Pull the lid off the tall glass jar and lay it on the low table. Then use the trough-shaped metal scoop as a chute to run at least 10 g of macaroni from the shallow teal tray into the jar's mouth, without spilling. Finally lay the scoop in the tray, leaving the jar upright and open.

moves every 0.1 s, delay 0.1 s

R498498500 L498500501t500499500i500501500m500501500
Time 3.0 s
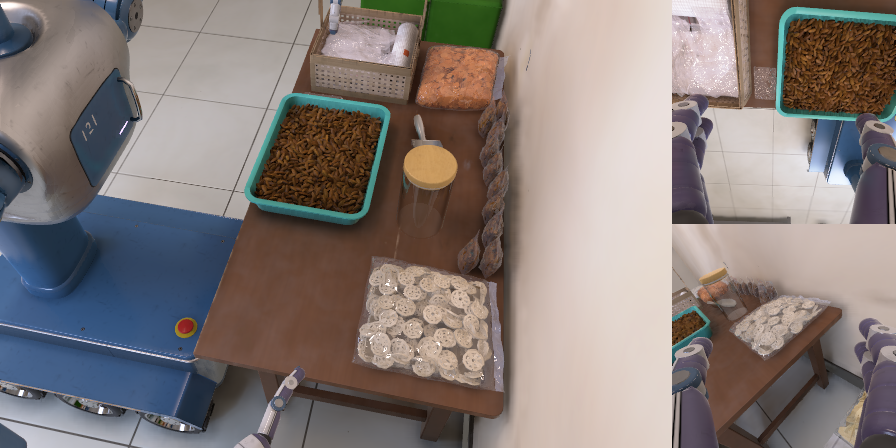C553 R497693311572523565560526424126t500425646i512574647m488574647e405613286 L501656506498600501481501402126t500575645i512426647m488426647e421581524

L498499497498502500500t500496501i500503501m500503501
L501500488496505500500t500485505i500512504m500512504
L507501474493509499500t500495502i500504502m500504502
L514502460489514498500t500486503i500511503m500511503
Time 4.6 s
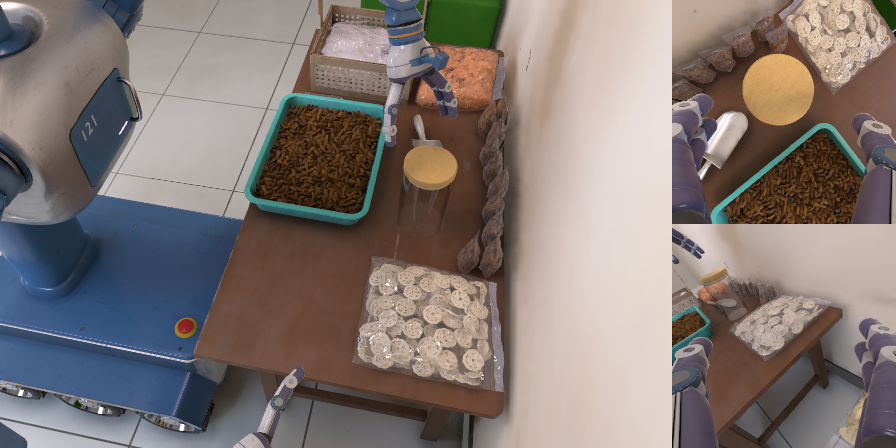C553 R497693311572523565560526424126t500425646i512574647m488574647e405613286 L538672435524589461420496441124t500571646i512430646m488430646e451576472

L505506487499503495500
L501501496
hold
hold
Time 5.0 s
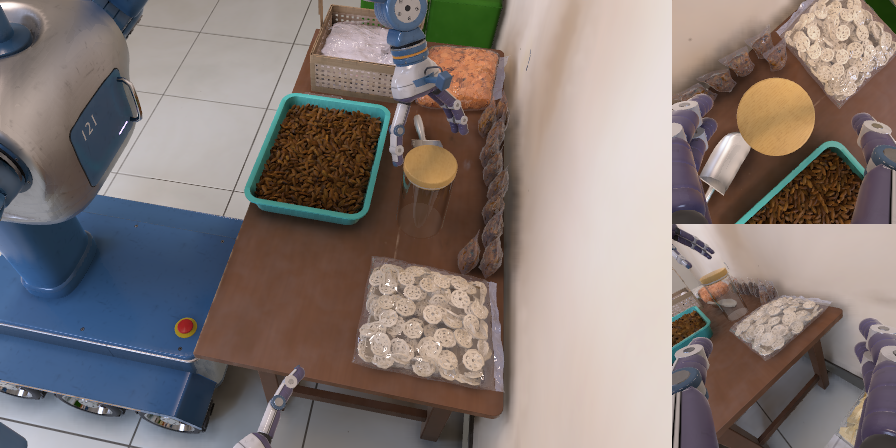C553 R497693311572523565560526424126t500425646i512574647m488574647e405613286 L540675429528587459417500444124t500571646i512430646m488430646e454578465

hold
hold
L498499500
L497498500
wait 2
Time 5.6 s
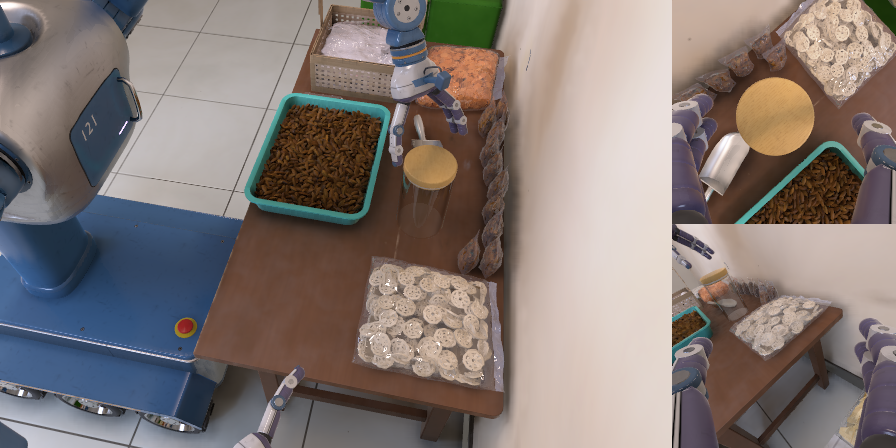C553 R497693311572523565560526424126t500425646i512574647m488574647e406613286 L540675429528587459417500444124t500571646i512430646m488430646e454578466

L499499501
L501503503
L502508505
L503518503499499499500
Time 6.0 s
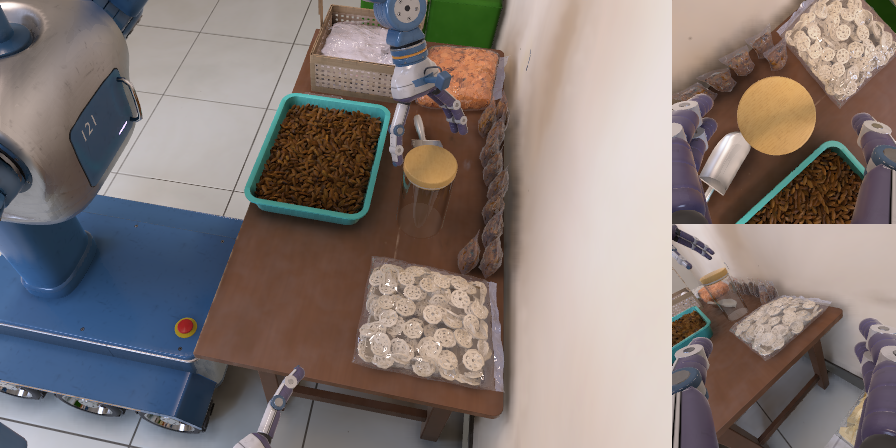C553 R497693311572523565560526424126t500425646i512574647m488574647e406613286 L541676430528587459417500444124t500571646i512430646m488430646e454578466

L504525500
L502523499500500500500
L500518499
L499510499
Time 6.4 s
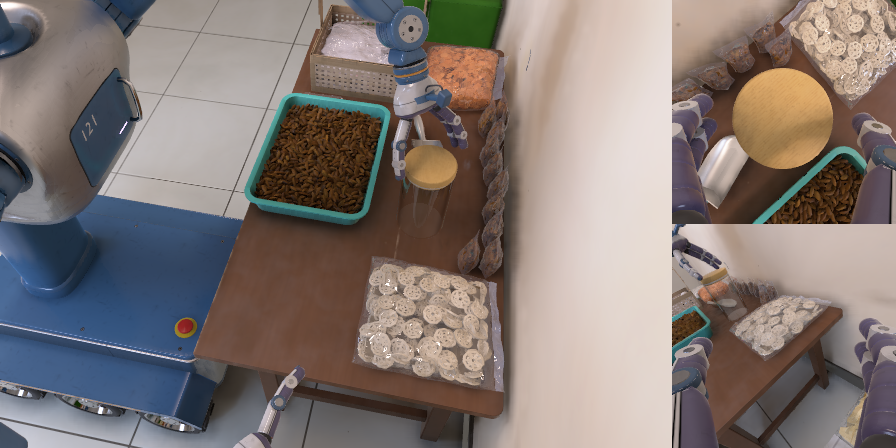C553 R497693311572523565560526424126t500425646i512574647m488574647e405613286 L543686430528586459418500443124t500571646i512430646m488430646e459584466

L499506499
hold
hold
hold
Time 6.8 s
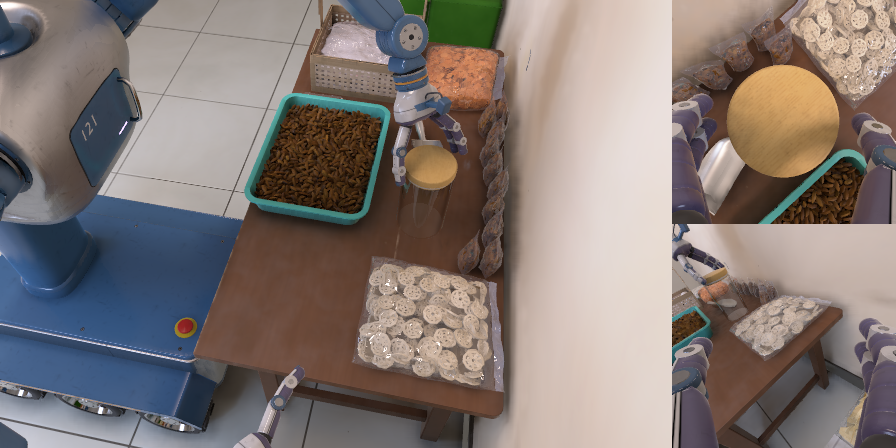C553 R497693311572523565560526424126t500425646i512574647m488574647e405613286 L543688430528586459418500443124t500571646i512430646m488430646e460586465

Lt500494500i500506500m500506500
Lt500488500i500512500m500512500
Lt500489500i500512500m500512500
Lt500492500i500512500m500512500
Lt500495500i500505500m500505500
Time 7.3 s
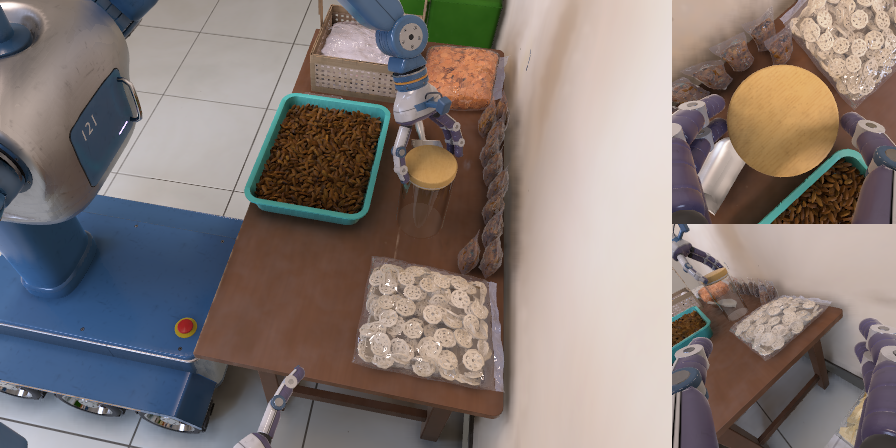C553 R497693311572523565560526424126t500425646i512574647m488574647e406613286 L543688430529586459418500443101t500560646i512442647m488442647e460586465

Lt500496499i500505500m500505500
Lt500499501
Lt500489502i500514501m500514501
Lt500475501i500523500m500523500
Lt500470499i500525499m500525499
Lt500467498i500528498m500528498
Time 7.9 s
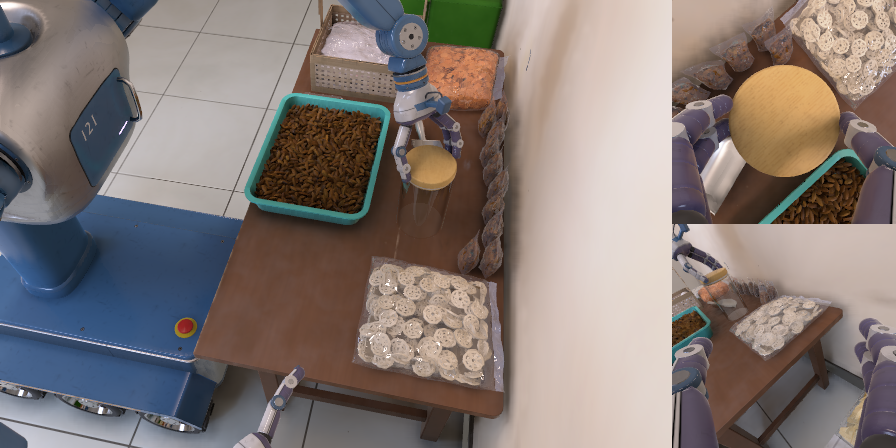C553 R497693311572523565560526424126t500425646i512574647m488574647e406613286 L543688430529586459418500443092t500557647i512448647m488448647e460586465

Lt500466496i500528497
Lt500467497i500527498
Lt500470498i500526498m500526498
Lt500473499i500524499m500524499
Lt500476500i500521499m500521499
L498498500t500478500i500519499m500520499
L498496500t500480500i500518499m500519499
L498492500i500517499m500518499
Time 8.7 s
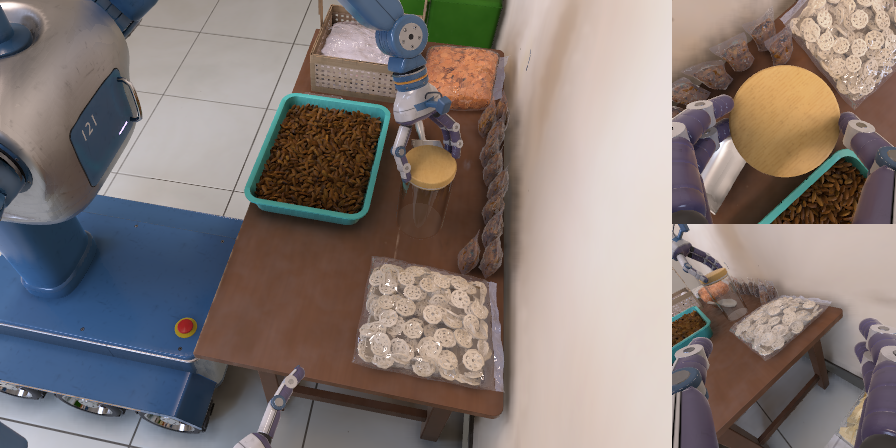C553 R497693311572523565560526424126t500425646i512574647m488574647e406613286 L543688430528587459418500443092t500557646i512448647m488448647e460586465

L499486501t500481500m500517499
L498481501t500482501i500514500m500515500
L498478500t500483501i500513500m500513500
L499482500t500484501i500511500m500512500
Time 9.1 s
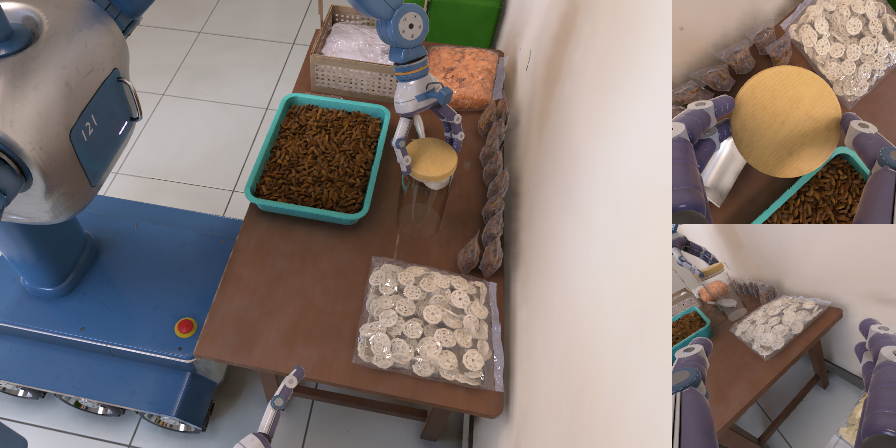C553 R497693311572523565560526424126t500425646i512574647m488574647e406613286 L542682430529586459418500443092t500559645i512449647m488449647e458583466

L499488500t500485501m500511500
L499494500i500510500
Lt500486501
hold
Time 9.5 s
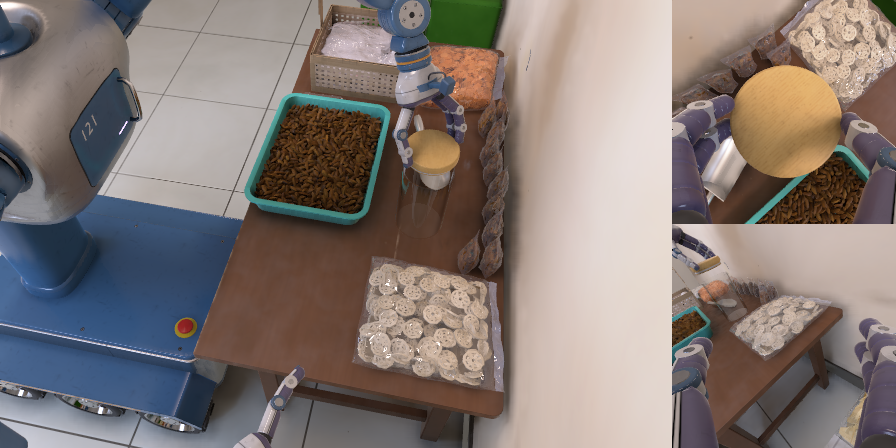C553 R497693311572523565560526424126t500425646i512574647m488574647e406613286 L543678430529586459418500443093t500559645i512449647m488448646e456581466

hold
L492500496501504500500t500485501i500511500
L483501489501508500500
L470503481501515501500
L459505474502522502500
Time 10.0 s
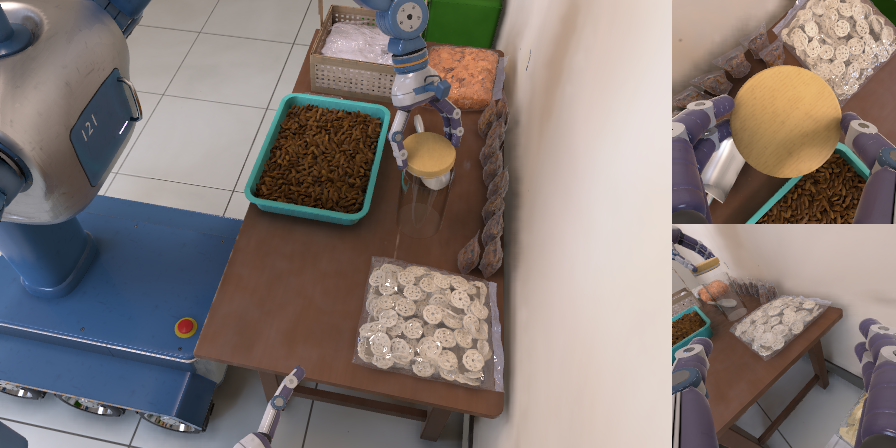C553 R497693311572523565560526424126t500425646i512574647m488574647e406613286 L540679428526587458414501448093t500558645i512449647m488448646e455580464

L451506472502525502500
L448507473501526501500
L446507476500527501500
L444506478499528502500
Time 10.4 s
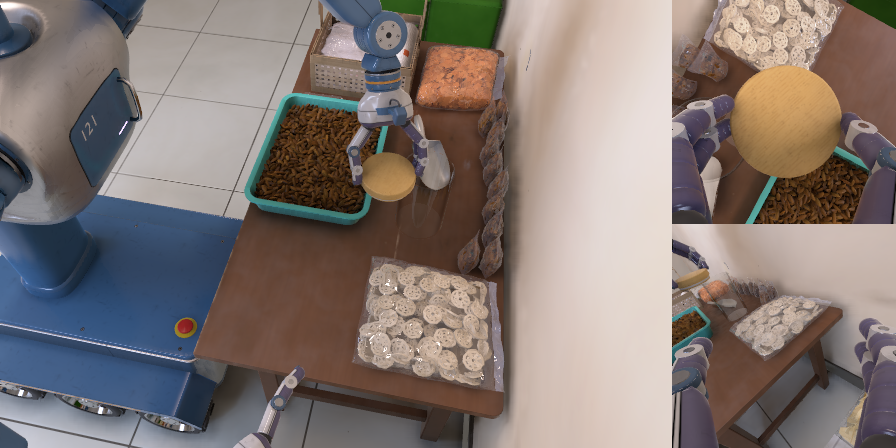C553 R497693311572523565560526424126t500425646i512574647m488574647e406613286 L520682416509589455402500481093t500558645i512449647m488448646e450576455

L443507481498528501500
L447511484497526501500
L459526487496521501500
L472544490496515500500
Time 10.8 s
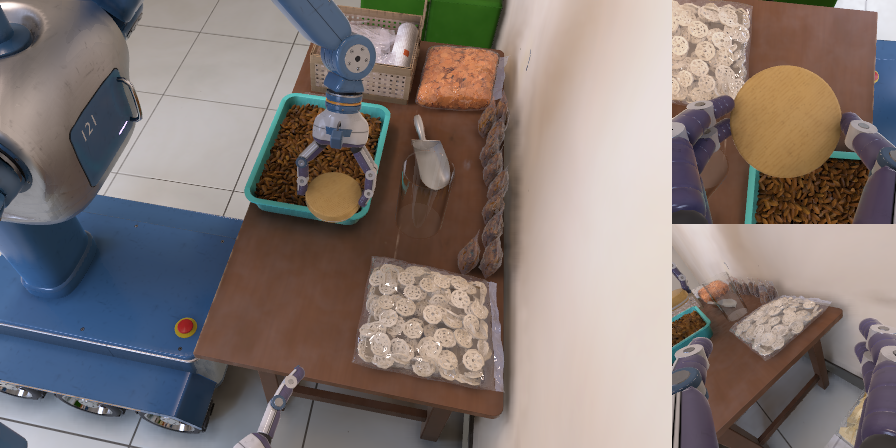C553 R497693311572523565560526424126t500425646i512574647m488574647e406613286 L496686407489588454402500522093t500558645i512449647m488448646e444575442

L485555495497508500500
L493557499
L495554502
L494548503501500500500
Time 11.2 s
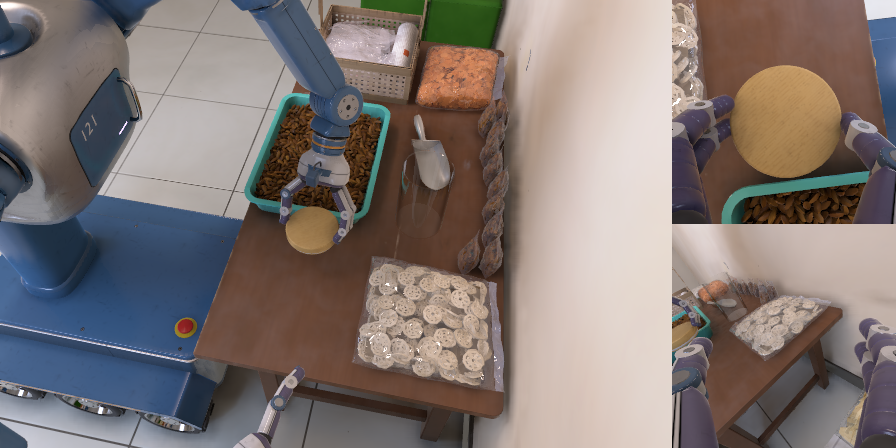C553 R497693311572523565560526424126t500425646i512574647m488574647e405613286 L489708405483586453406501535093t500558645i512449647m488448646e454588437

L495535502
L497521501
L498511500
L498505500
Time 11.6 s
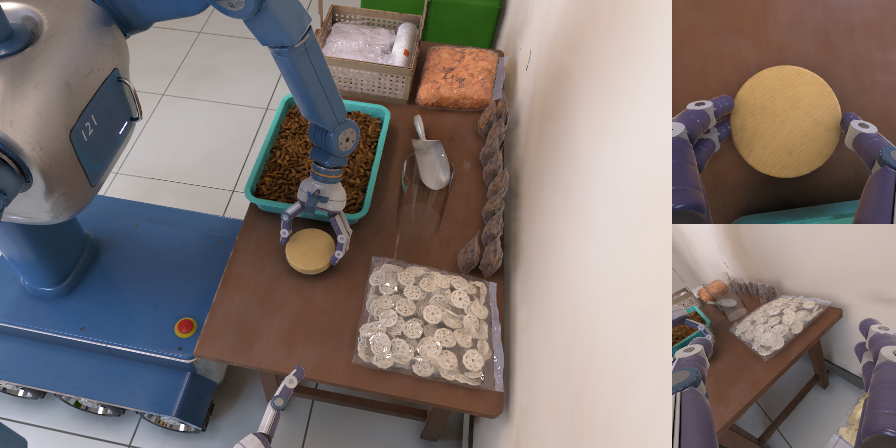C553 R497693311572523565560526424126t500425646i512574647m488574647e405613286 L487725405482587453407500536093t500558645i512449647m488448646e462600437

L498502500
hold
hold
hold
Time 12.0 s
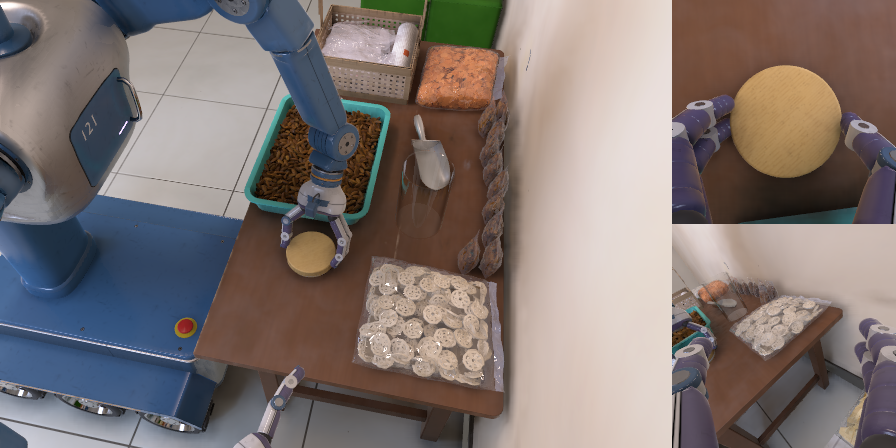C553 R497693311572523565560526424126t500425646i512574647m488574647e406613286 L487727405482587453406500535093t500558645i512449647m488448646e462601437

Lt500492501i500506500m500506500
Lt500499500i500500501m500500501
Lt500502500i500498500m500498500
Lt500504500i500496500m500496500
Lt500509500i500489500m500490500
Lt500511500i500484500m500484500
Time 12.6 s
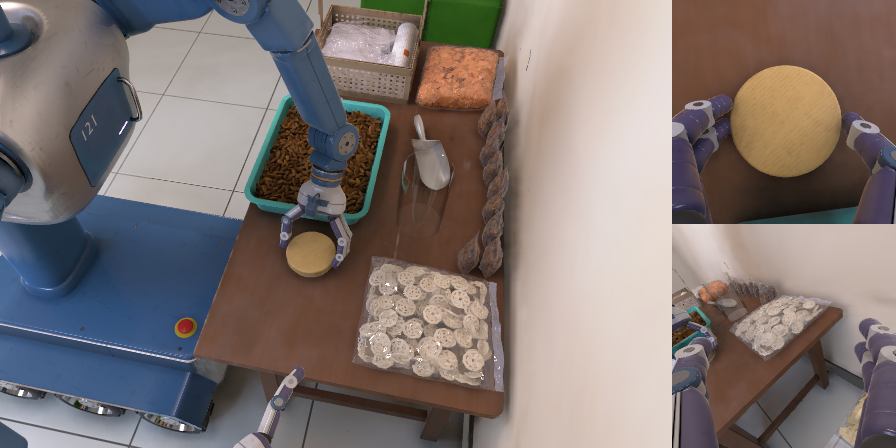C553 R497693311572523565560526424126t500425646i512574647m488574647e406613286 L487727405482587453406500535098t500561645i512446647m488446647e462601437

Lm500488500
Lt500503500
Li500499500
Lt500499500
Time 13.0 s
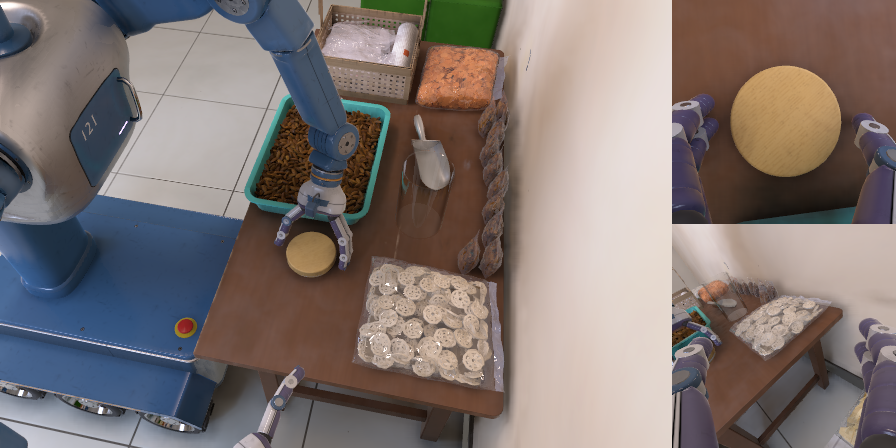C553 R497693311572523565560526424126t500425646i512574647m488574647e406613286 L487727405482587453406500535123t500571645i512431647m488431647e462601437

Lt500499500
hold
hold
L498493500t500488500i500512500m500512500
L498484500
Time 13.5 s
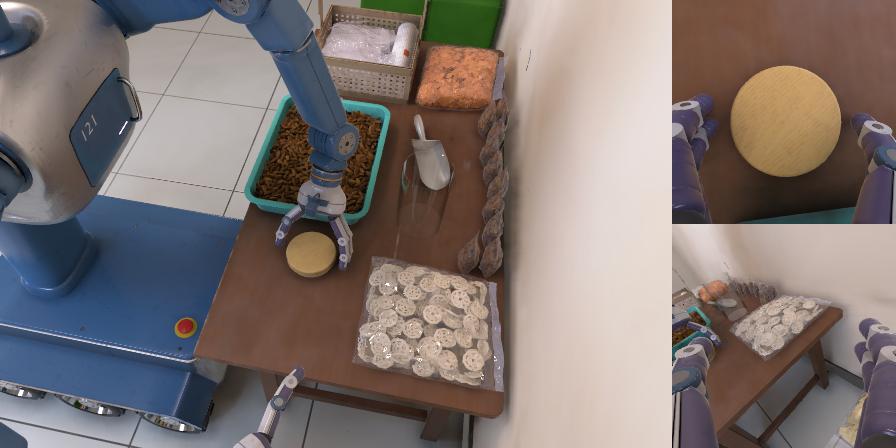C553 R497693311572523565560526424126t500425646i512574647m488574647e406613286 L487727405482587453406500535122t500570645i512431647m488431647e462601437

L499470504t500490500i500511500m500511500
L499460512501499501500t500494500i500511500m500511500
L498465529502499502500t500495500i500511500m500511500
L497473547503499502500t500495500i500511500m500511500
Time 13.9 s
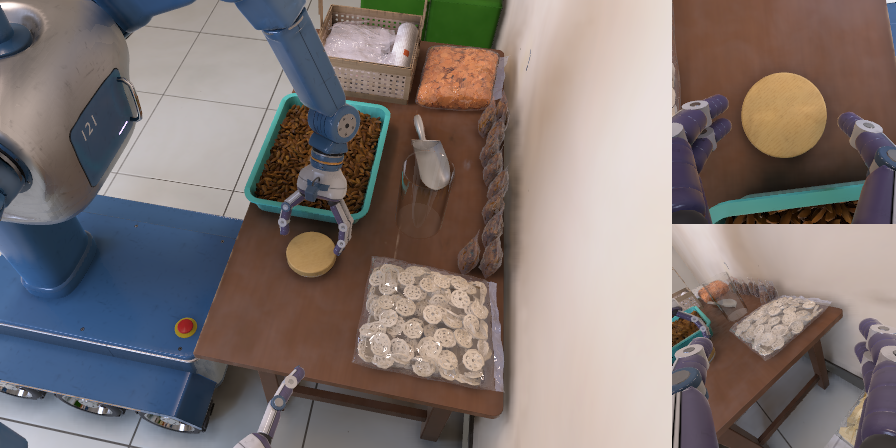C553 R497693311572523565560526424126t500425646i512574647m488574647e406613286 L488715408483587454406500535095t500557646i512445647m488445647e458591439

L493482556502499502500t500494500i500511500m500511500
L489487559501499502500t500492500i500511500m500511500
L486491554500500500500t500491500i500512500m500512500
L484493546499502499500t500491500i500512500m500512500
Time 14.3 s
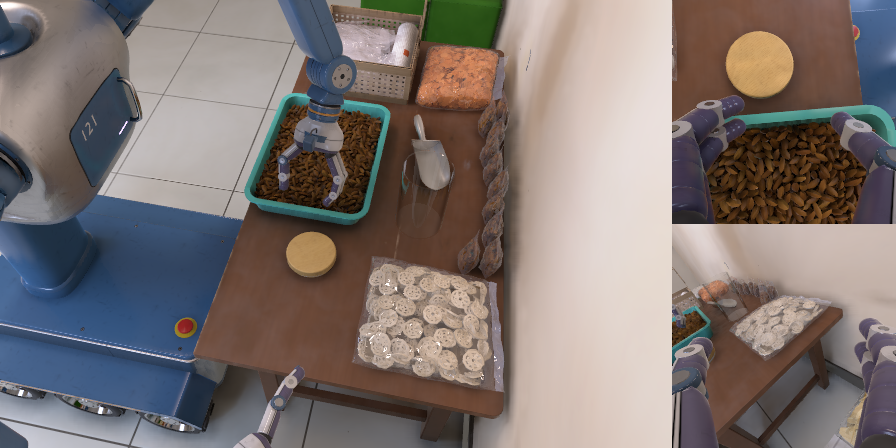C553 R497693311572523565560526424126t500425646i512574647m488574647e406613286 L485706431481587455406497533075t500550646i512459647m488459647e457582468

L486496532499502498500t500491500i500511500m500511500
L491499519500501498500t500491500i500506500m500506500
L495499509t500489500i500505500m500505500
Lt500488500
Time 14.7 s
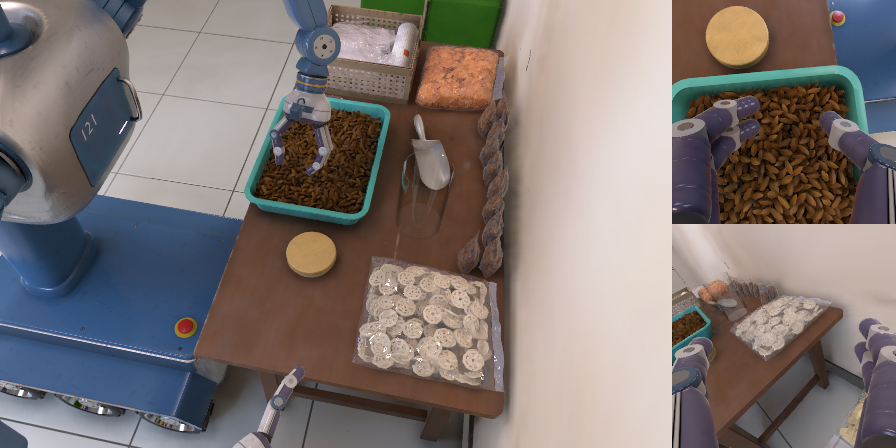C553 R497693311572523565560526424126t500425646i512574647m488574647e406613286 L480704444483586452406501535051t500539646i512471647m488471647e453583494

Lt500493498i500507498m500507498
Lt500496500i500501500m500501500
Lt500498500i500499500
hold
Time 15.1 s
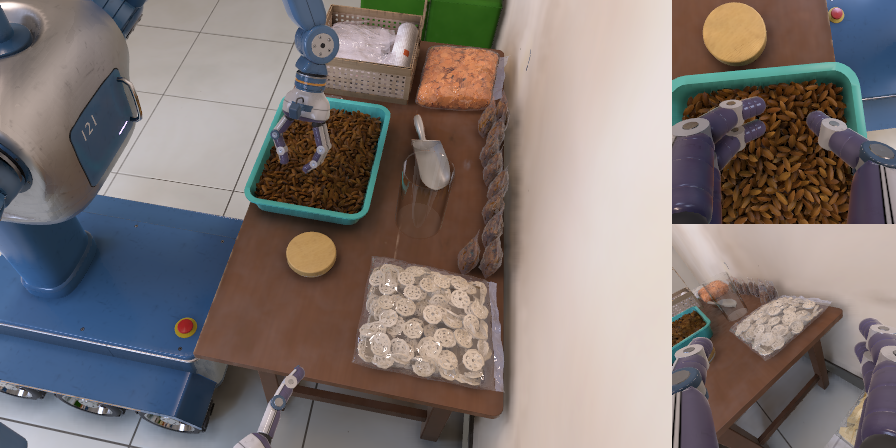C553 R497693311572523565560526424126t500425646i512574647m488574647e406613286 L479704445483587453406500535036t500529645i512475647m488475647e452583494

L499500503
Lm500499500
hold
hold
L500499502
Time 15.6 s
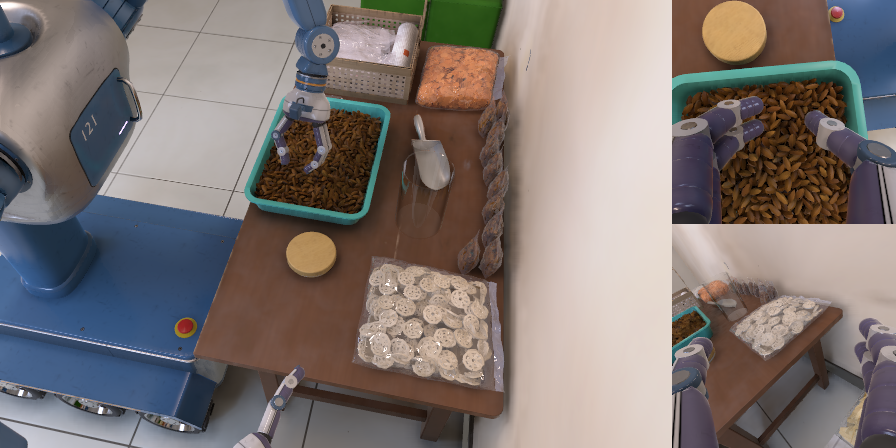C553 R497693311572523565560526424126t500425646i512574647m488574647e406613286 L479705445483587453406500535037t500528645i512474647m488474647e453583495

L505500502501495500500
L516501501501487500500
L528502501502479499500
L540503502503470499500
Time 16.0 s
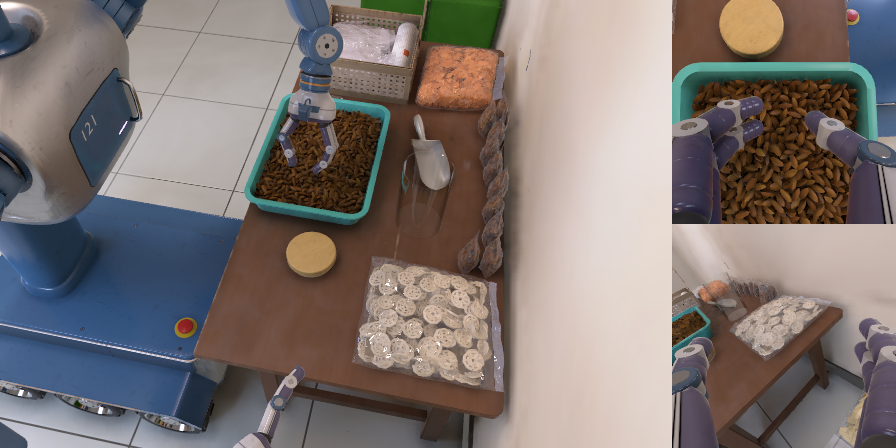C553 R497693311572523565560526424126t500425646i512574647m488574647e406613286 L485705445489587452403500522037t500528645i512474647m488474647e453583494

L552504505502461500500
L559504510501454499500
L566502517500446499500
L567501525498442499500
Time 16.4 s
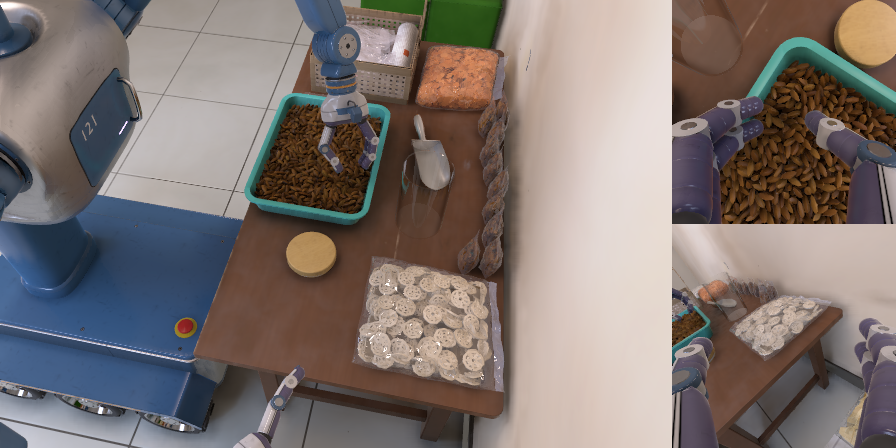C553 R497693311572523565560526424126t500425646i512574647m488574647e405613286 L510708448518589457408499461037t500528645i512474647m488474647e457586490

L565501532496437499500
L556501538495435499500
L548499542493434497500
L539497544491434495500
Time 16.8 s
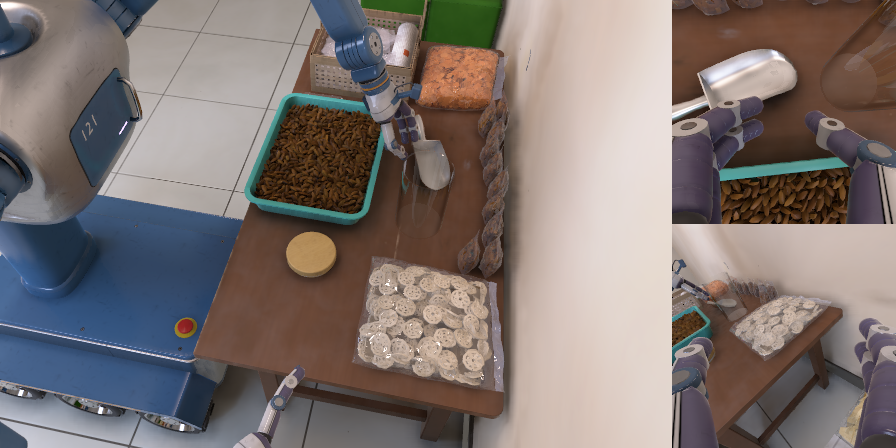C553 R497693311572523565560526424126t500425646i512574647m488574647e405613286 L538708463547587484478494403037t500528645i512474647m488473647e461590485

L530497544489433494500
L518499538488437494500
L507501531488442494500
L499503525489445494500
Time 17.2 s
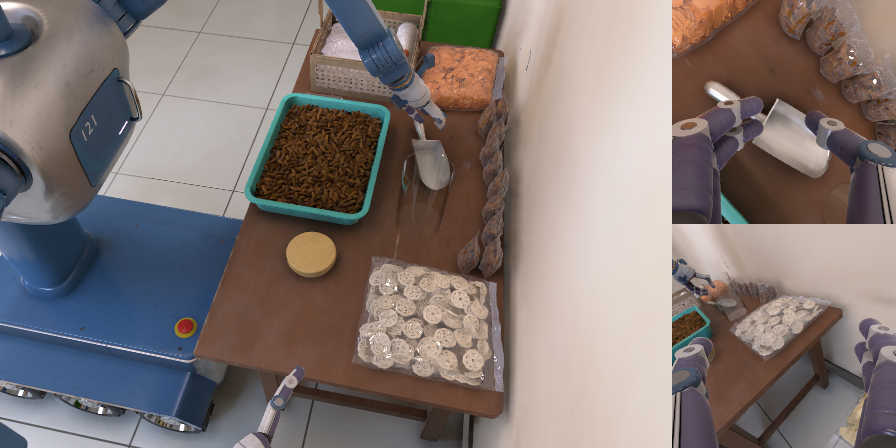C553 R497693311572523565560526424126t500425646i512574647m488574647e405613286 L551707482551584519566476429037t500528645i512474647m488474647e465595479

L494504518490452495500
L491505511491459496500
L490504506493467497500
L491503503495474497500
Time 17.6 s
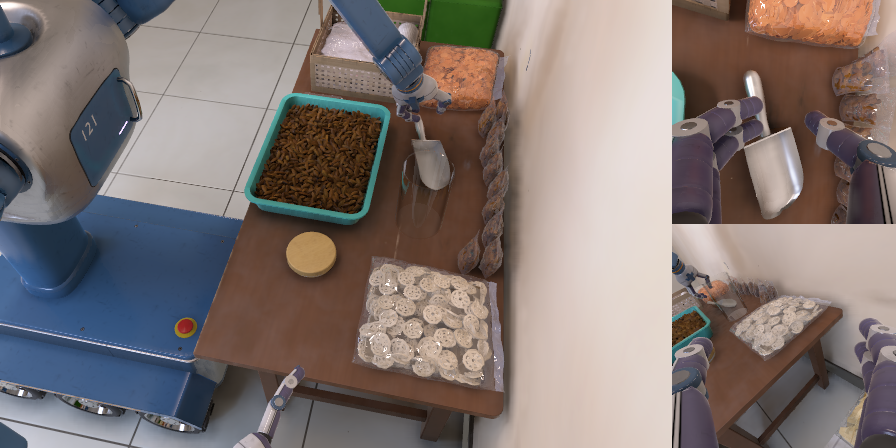C553 R497693311572523565560526424126t500425646i512574647m488574647e405613286 L549710489537585537593464491037t500528645i512474647m488474647e468600474

L493502502497484498500
L495501501498492499500
hold
hold
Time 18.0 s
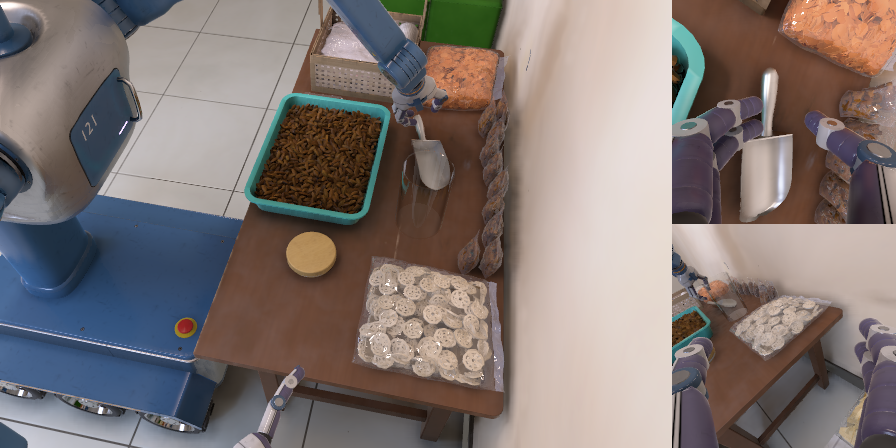C553 R497693311572523565560526424126t500425646i512574647m488574647e406613286 L547711489531586540591462513037t500528645i512474647m488474647e469602472

L498502502501500500500
L498507502
L499515503501500499500
L499520504
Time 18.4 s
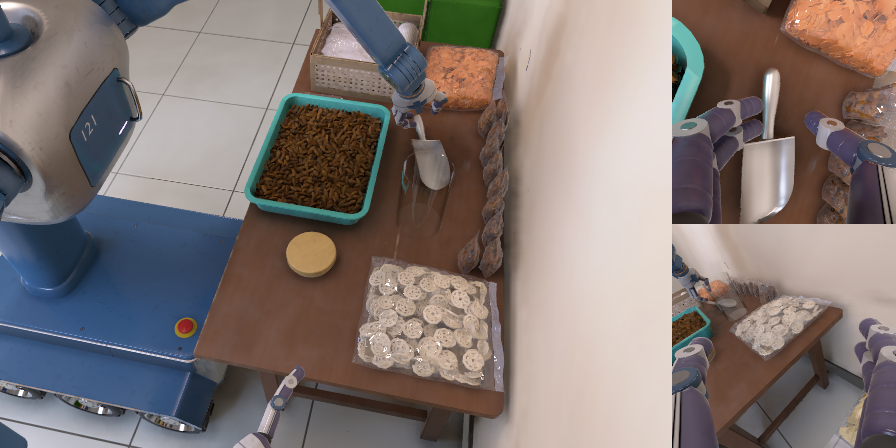C553 R497693311572523565560526424126t500425646i512574647m488574647e406613286 L548714490531586541591462512037t500528645i512474647m488474647e470603472

L498521503501499499500
L498519502
L498516502
L498511502
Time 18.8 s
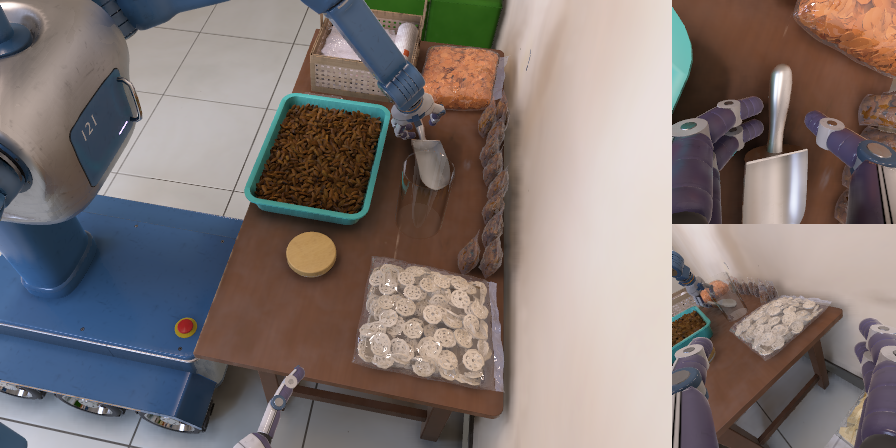C553 R497693311572523565560526424126t500425646i512574647m488574647e405613286 L548723491531585542591461513037t500528645i512474647m488474647e473611471

L497507501
L497503501
hold
hold
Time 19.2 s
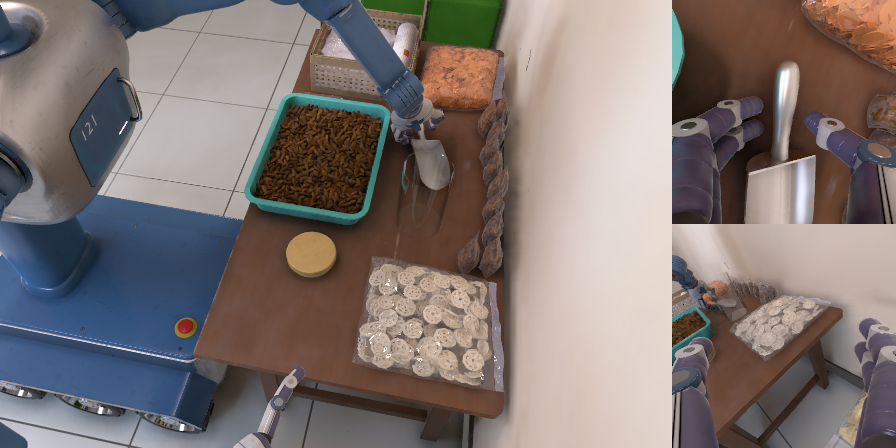C553 R497693311572523565560526424126t500425646i512574647m488574647e405613286 L548726491531585542591461513037t500528645i512474647m488474647e474614471

hold
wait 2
L498499500
hold
L497498500
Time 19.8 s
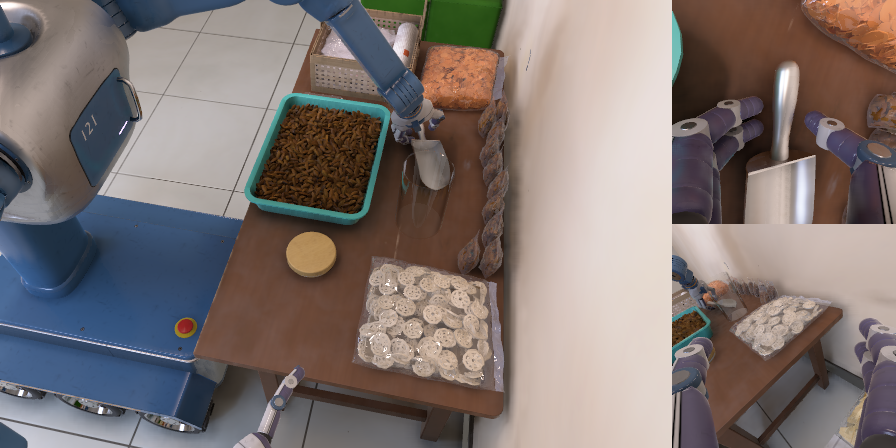C553 R497693311572523565560526424126t500425646i512574647m488574647e406613286 L548726491531585542591461513037t500528645i512474647m488474647e474614471

hold
hold
Lt500495500i500505500m500505500
hold
Lt500495500i500505500m500505500
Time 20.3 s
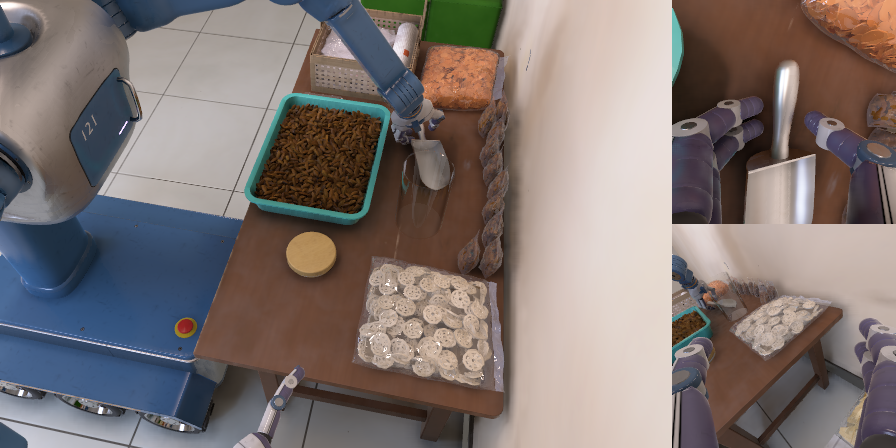C553 R497693311572523565560526424126t500425646i512574647m488574647e406613286 L548726490531585542591461513035t500527645i512474647m488474647e474614471

Lt500495500i500505500m500506500
Lt500495500i500505500m500505500
Lt500495500i500505500m500506500
Lt500495500i500505500m500506500
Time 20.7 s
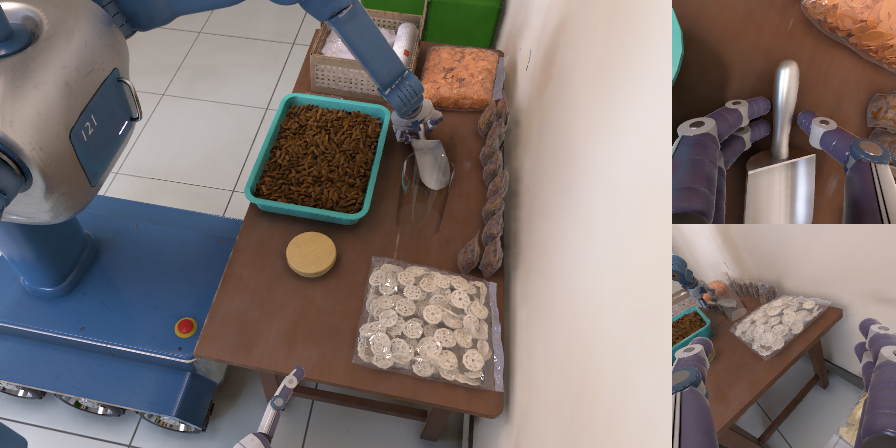C553 R497693311572523565560526424126t500425646i512574647m488574647e406613286 L548726490531585542591461513022t500520645i512481647m488481647e474614471

Lt500495500i500505500m500506500
Lt500499500i500505500m500503500
Lt500494498i500504498m500505498
Lt500483492i500512495m500513494
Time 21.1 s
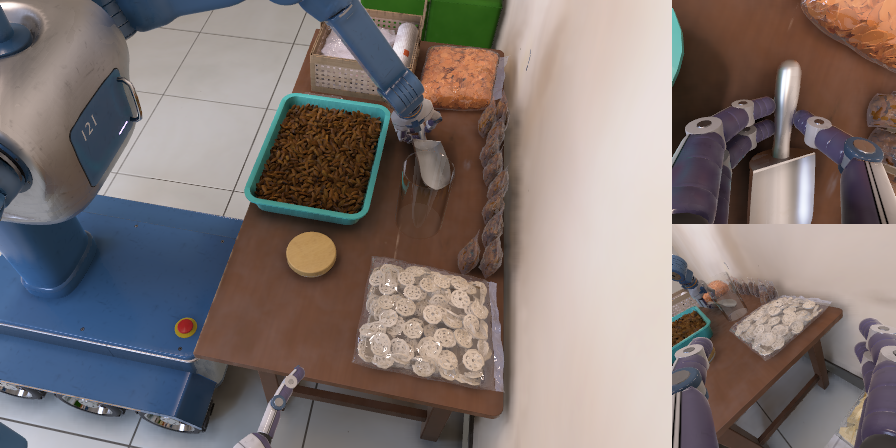C553 R497693311572523565560526424126t500425646i512574647m488574647e406613286 L548726490531585542591461513015t500517646i512485647m488485647e474614470

Lt500473486i500519491m500521490
Lt500472484i500521490m500522489
Li500522490m500523489
hold
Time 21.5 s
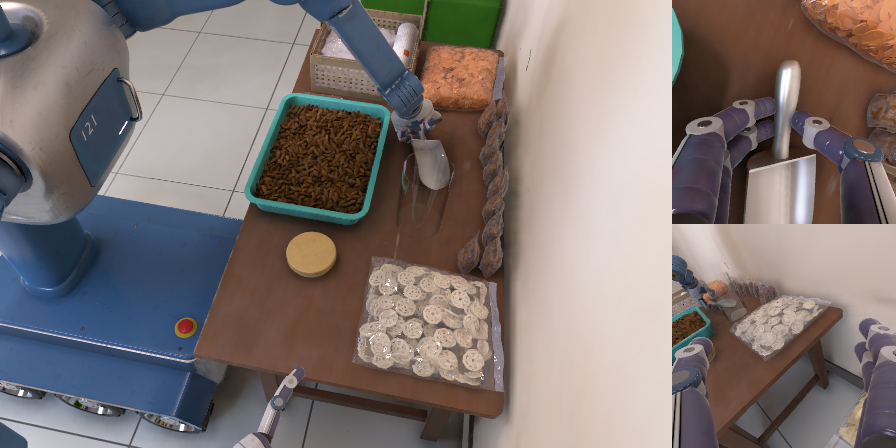C553 R497693311572523565560526424126t500425646i512574647m488574647e406613286 L548726490531585542591461513011t500514645i512486646m488486647e474614471

Lt500474486
hold
L497498501
L497493502
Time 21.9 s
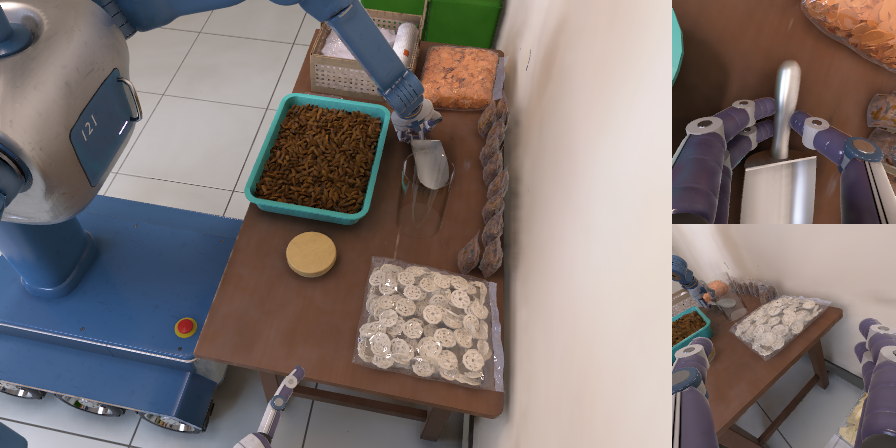C553 R497693311572523565560526424126t500425646i512574647m488574647e406613286 L548726490531585542591461513010t500514644i512486646m488486647e474614470

L497486502
L497475504
L495464506501500501500
L489459511504502505500
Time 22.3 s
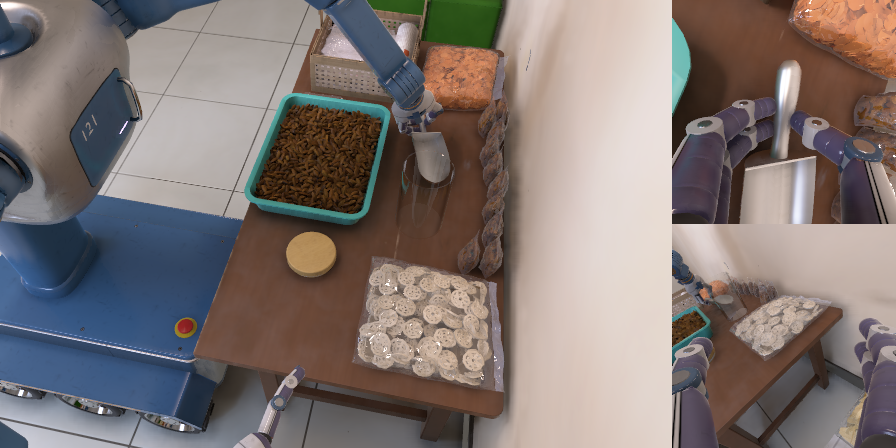C553 R497693311572523565560526424126t500425646i512574647m488574647e406613286 L548719492531585542591461513010t500514644i512486646m488486647e472610472

L482460516507504510500
L475465520511505516500
L470468523514506521500m500524488
L469471522516506523500
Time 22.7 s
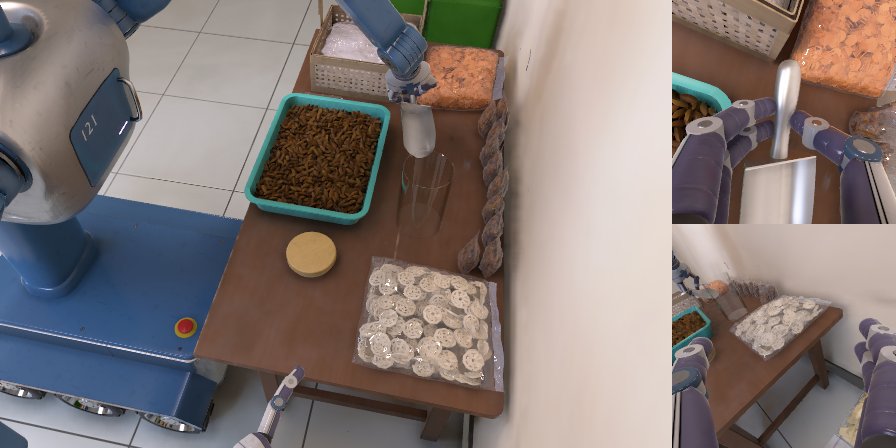C553 R497693311572523565560526424126t500425646i512574647m488574647e406613286 L540702499519584551597477502010t500514644i512486646m488486647e467598476

L470473520517506523500
L472474518517507522500
L473475517518507522500
L474480514519506521500
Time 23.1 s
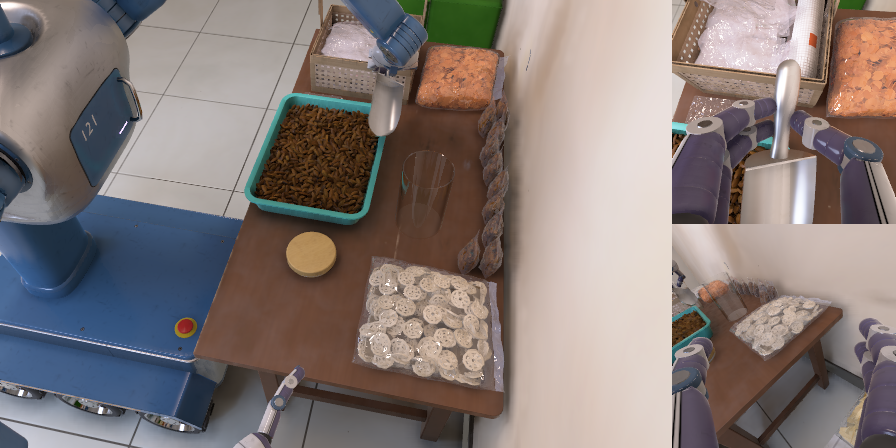C553 R497693311572523565560526424126t500425646i512574647m488574647e406613286 L527691507499572569599512490010t500514644i512486646m488486647e465593475

L476485512519506521500
L476490511519507521500
L476495509519507520500
L475499507521507519500
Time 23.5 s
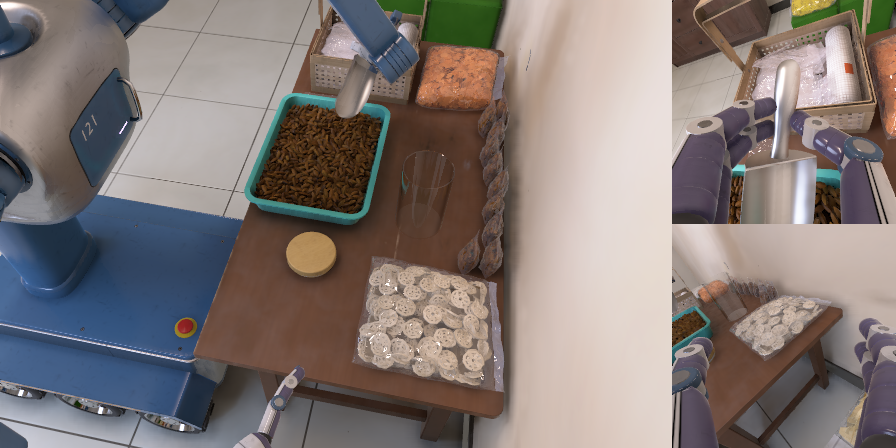C553 R497693311572523565560526424126t500425646i512574647m488574647e406613286 L517685513488548587588545488010t500514644i512486646m488486647e466595471

L476502506521506518500
L477505504519506518500
L477507503518506517500
L482506502514505512500t500475487m500524488
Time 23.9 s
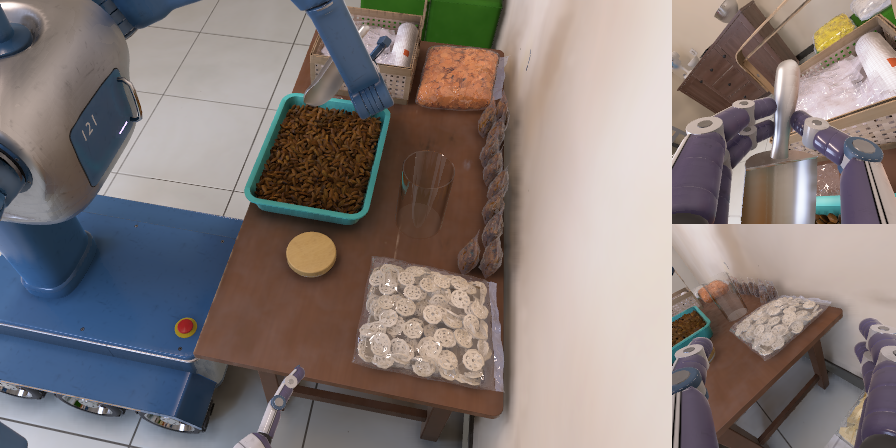C553 R497693311572523565560526424126t500425646i512574647m488574647e405613286 L507686515488516598571570497010t500514644i512486646m488486647e470603466

L489504501509503507500
L493501501
L497499501501500501500
hold
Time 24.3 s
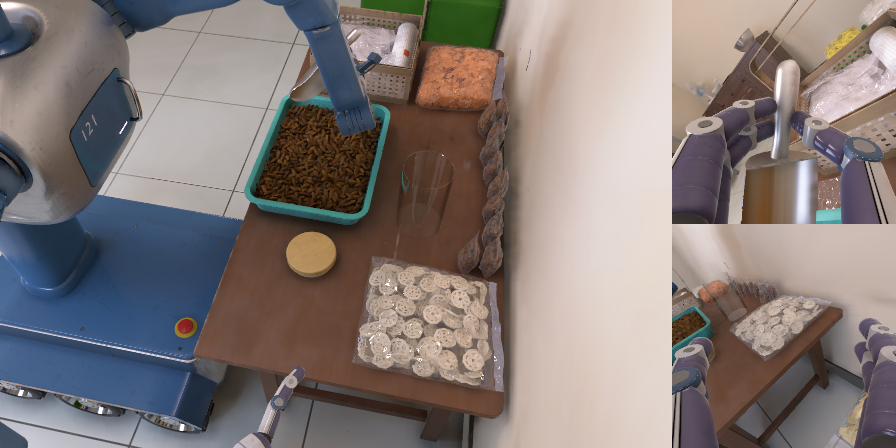C553 R497693311572523565560526424126t500425646i512574647m488574647e405613286 L503687516491504600564577503010t500514644i512486646m488486647e472610464

hold
L499504499501500501500
L500508497
L502513493501500502500
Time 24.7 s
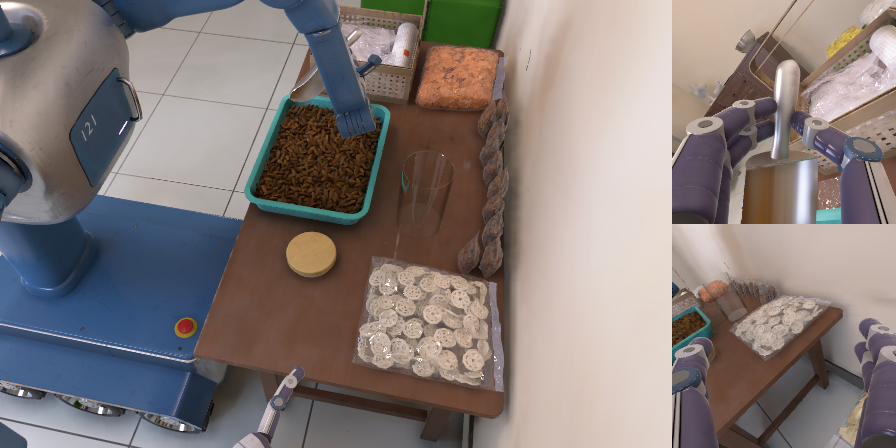C553 R497693311572523565560526424126t500425646i512574647m488574647e406613286 L503689515491503600563577504010t500514644i512486646m488486647e473611463

L504515489501501502500
L505512485500502500500
L505507484498502499500
L505505483497502499500
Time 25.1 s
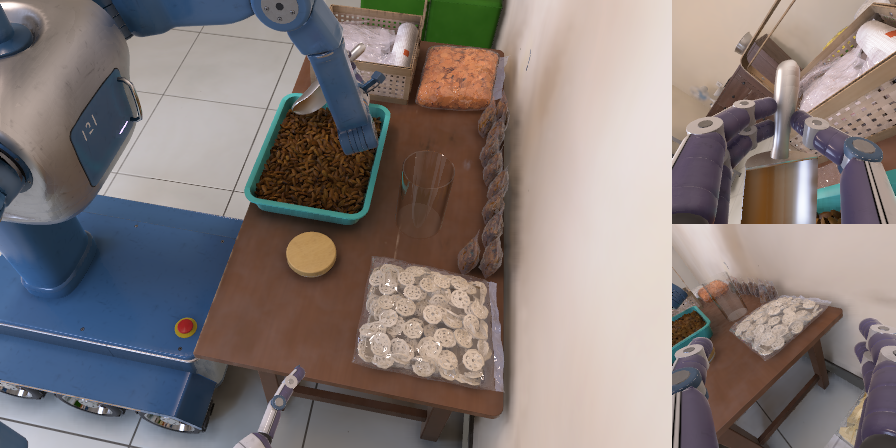C553 R497693311572523565560526424126t500425646i512574647m488574647e405613286 L505695510492502600562578503010t500514644i512486646m488486647e474618459

L504504483497502498500
L505505482497502498500
L505504482497502498500i500522490m500525487
L504503483496503497500
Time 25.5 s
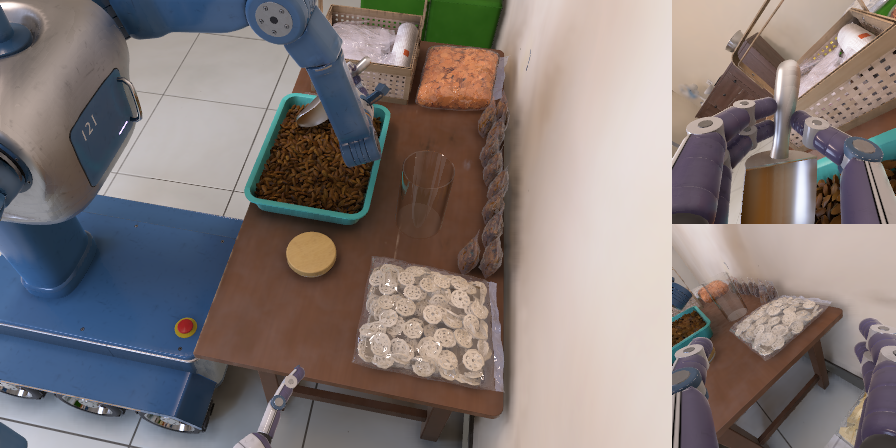C553 R497693311572523565560526424126t500425646i512574647m488574647e405613286 L508697502495506600564576498010t500514644i512486646m488486647e473620452

L504502483493505496500
L504501482490507494500
L504500481488508493500
L504500481487508493500
